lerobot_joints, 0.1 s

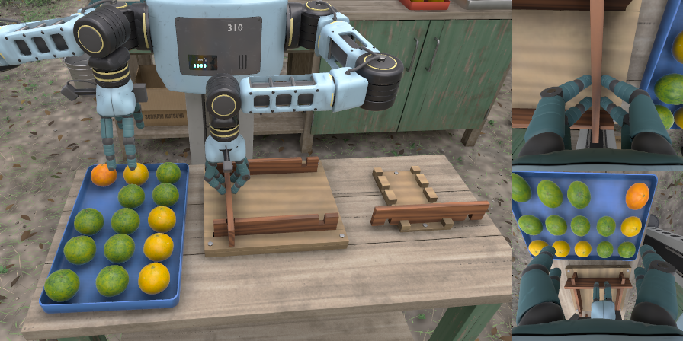R joints 97 57 -75 122 -76 105 67, 383 -192 203, 0 0 -100, -100 0 0, 112, tips 19 -66 131, 19 66 131, -19 66 131, -19 -66 131. L joints 88 20 -91 110 -92 90 1, 369 2 72, 0 2 -100, 1 -100 -2, 8, tips 19 10 131, 19 -14 131, -19 -15 131, -19 10 132. Torso joints 642. Base. Camera 1055 -17 692, -76 9 -65, 10 99 3
{"right_j1.pos": 96.8, "right_j2.pos": 56.6, "right_j3.pos": -75.1, "right_j4.pos": 121.6, "right_j5.pos": -75.9, "right_j6.pos": 105.1, "right_j7.pos": 67.2, "right_grip.pos": 100, "right_thumb_x.pos": 18.6, "right_thumb_y.pos": -65.9, "right_thumb_z.pos": 131.1, "right_index_x.pos": 18.6, "right_index_y.pos": 65.7, "right_index_z.pos": 131.2, "right_middle_x.pos": -18.6, "right_middle_y.pos": 65.7, "right_middle_z.pos": 131.2, "right_ring_x.pos": -18.6, "right_ring_y.pos": -65.7, "right_ring_z.pos": 131.2, "left_j1.pos": 88.2, "left_j2.pos": 20.0, "left_j3.pos": -91.4, "left_j4.pos": 110.0, "left_j5.pos": -92.5, "left_j6.pos": 89.5, "left_j7.pos": 0.8, "left_grip.pos": 8, "left_thumb_x.pos": 18.6, "left_thumb_y.pos": 10.4, "left_thumb_z.pos": 130.8, "left_index_x.pos": 18.6, "left_index_y.pos": -14.2, "left_index_z.pos": 131.3, "left_middle_x.pos": -18.6, "left_middle_y.pos": -14.7, "left_middle_z.pos": 130.9, "left_ring_x.pos": -18.6, "left_ring_y.pos": 10.1, "left_ring_z.pos": 131.8, "t1.pos": 642.0, "forward.pos": 0.0, "left.pos": 0.0, "turn_left.pos": 0.0}

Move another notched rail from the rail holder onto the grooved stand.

{"right_j1.pos": 96.8, "right_j2.pos": 56.6, "right_j3.pos": -75.1, "right_j4.pos": 121.7, "right_j5.pos": -75.9, "right_j6.pos": 105.1, "right_j7.pos": 67.2, "right_grip.pos": 100, "right_thumb_x.pos": 18.6, "right_thumb_y.pos": -65.8, "right_thumb_z.pos": 131.2, "right_index_x.pos": 18.6, "right_index_y.pos": 65.7, "right_index_z.pos": 131.2, "right_middle_x.pos": -18.6, "right_middle_y.pos": 65.7, "right_middle_z.pos": 131.2, "right_ring_x.pos": -18.6, "right_ring_y.pos": -65.7, "right_ring_z.pos": 131.2, "left_j1.pos": 89.3, "left_j2.pos": 20.3, "left_j3.pos": -90.2, "left_j4.pos": 110.2, "left_j5.pos": -91.0, "left_j6.pos": 90.7, "left_j7.pos": 1.2, "left_grip.pos": 16, "left_thumb_x.pos": 18.6, "left_thumb_y.pos": 17.9, "left_thumb_z.pos": 130.8, "left_index_x.pos": 18.6, "left_index_y.pos": -21.1, "left_index_z.pos": 131.2, "left_middle_x.pos": -18.6, "left_middle_y.pos": -21.6, "left_middle_z.pos": 130.9, "left_ring_x.pos": -18.6, "left_ring_y.pos": 18.1, "left_ring_z.pos": 131.2, "t1.pos": 642.0, "forward.pos": 0.0, "left.pos": 0.2, "turn_left.pos": 0.0}
